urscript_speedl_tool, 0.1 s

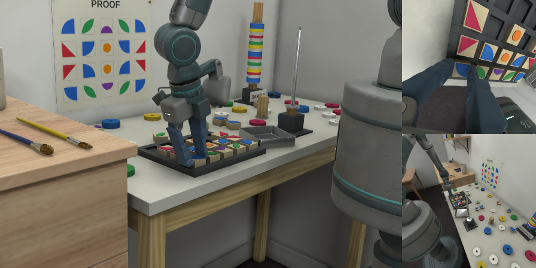R 9 311 932, 21 95 21, 67 -30 68, 31. Base. Camera 348, 1 28 96, 100 -4 0

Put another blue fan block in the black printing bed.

speedl(in_tool([0.000, 0.000, 0.000, 0.03, 0.01, 0.05]), a=5)
rq_move(137)
set_base([0.000, 0.000, 0.00])
